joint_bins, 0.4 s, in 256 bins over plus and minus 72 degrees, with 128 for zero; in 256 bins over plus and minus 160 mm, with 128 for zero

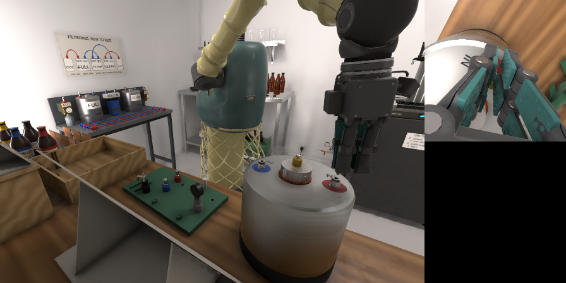R joints 132 -11 -15 74 27 -60 107, 919 -186 1050, 6 9 -99, 85 -53 1, 8. Torso joints 608. Camera 1137 -520 1219, -88 28 -38, 31 95 -1

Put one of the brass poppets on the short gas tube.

128 128 128 128 128 129 128 1 128
